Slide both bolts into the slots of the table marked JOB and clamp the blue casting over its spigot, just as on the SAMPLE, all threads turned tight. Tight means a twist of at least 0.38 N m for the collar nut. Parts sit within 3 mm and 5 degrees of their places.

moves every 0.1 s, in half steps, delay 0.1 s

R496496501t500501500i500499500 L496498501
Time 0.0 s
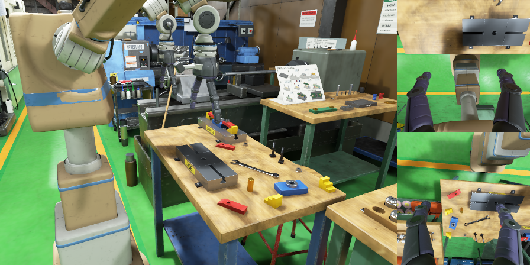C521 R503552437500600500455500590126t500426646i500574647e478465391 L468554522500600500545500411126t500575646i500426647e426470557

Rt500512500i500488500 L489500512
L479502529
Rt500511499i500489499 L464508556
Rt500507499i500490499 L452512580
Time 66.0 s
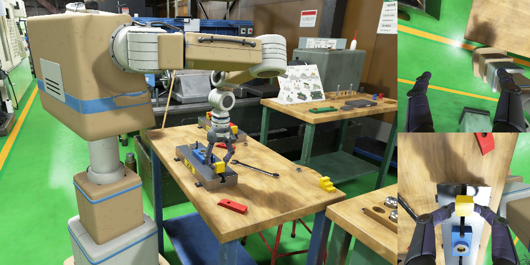C521 R517610469500600500409500458025t500480645i500521646e541514429 L413569593500600500567500425126t500575646i500426647e361486587

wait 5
R501500496
R503504495498502501500
R501506498
R499504498
R499502498
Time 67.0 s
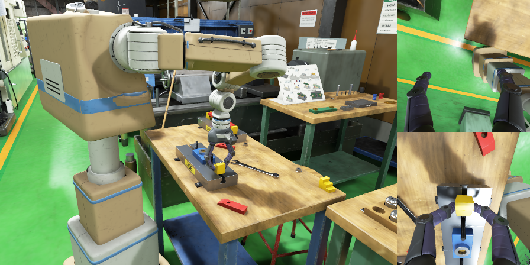C521 R518612469499600499409499459025t500480645i500521646e541515429 L413569593500600500567500425126t500575646i500426647e361486587

hold
R499500498
hold
hold
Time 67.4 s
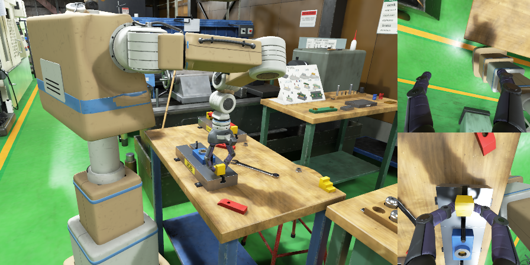C521 R518613469499600499409499459025t500480645i500521646e541516429 L413569593500600500567500425126t500575646i500426647e361486587

hold
R499500498t500514495i500479492
Rt500501500i500499500
R499498496t500498500i500502500
R499494496t500496500i500503500
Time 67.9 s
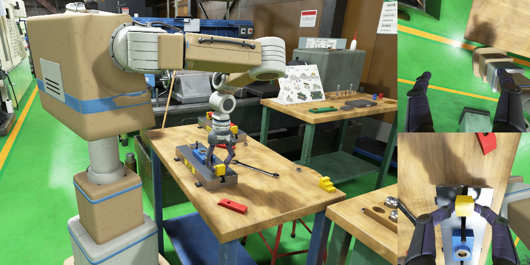C521 R518613469500600499409499459028t500478645i500523646e541516429 L412569593500600500567500425126t500575646i500426647e361486587

R499472496t500490500i500508500
R499446498502500499500t500489500i500510500
R498434499t500493501i500507501
R499436496e499450496
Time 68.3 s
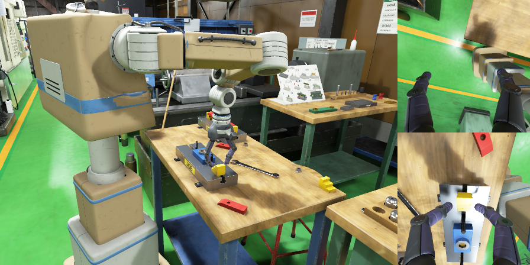C521 R518606469500600500409500459046t500468645i500531646e541513428 L413569593500600500567500425126t500575646i500426647e361486587

R499460496e497464503
Re497482505
hold
hold
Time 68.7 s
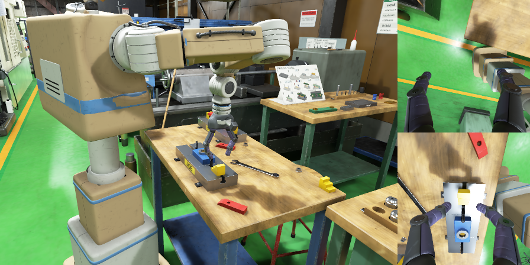C521 R518599469500600500409500459049t500467646i500533647e541506427 L412569593500600500567500426126t500575646i500426647e361486587

hold
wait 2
R497498497
hold
hold
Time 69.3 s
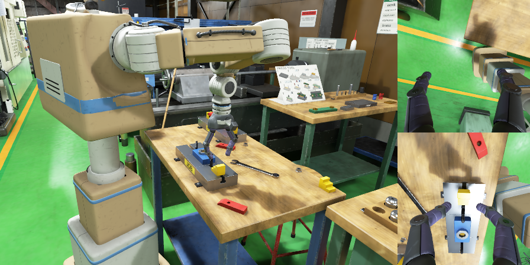C521 R518599468500600500409500459049t500467646i500533647e541505428 L413569593500600500567500425126t500575646i500426647e361486587

hold
B501499504
B503497517
B505493534
B508490550
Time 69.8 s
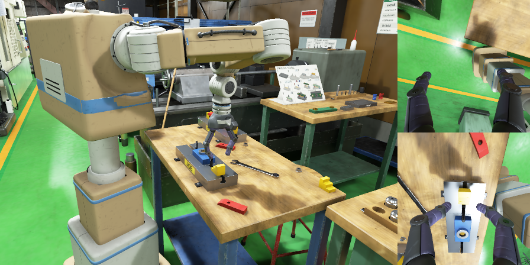C521 R518599470500600500410500457049t500467646i500533647e543506430 L411569593500600500568500427126t500575646i500426647e360486586

B510489562
B512488568
B511488567
B510489559
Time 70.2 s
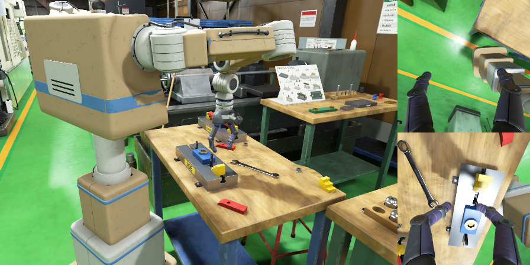C521 R522599486500600500418500443049t500467646i500533647e552506450 L396569589500600500579500439126t500575646i500426647e347486574

B508491547
B505494529
hold
hold
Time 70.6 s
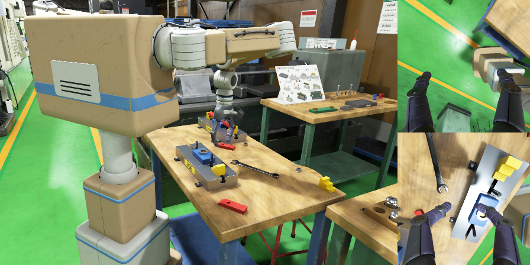C521 R523599499500600500426500433049t500467646i500533647e558505468 L384569584500600500587500450126t500575646i500426647e337486563

hold
hold
hold
R522500490
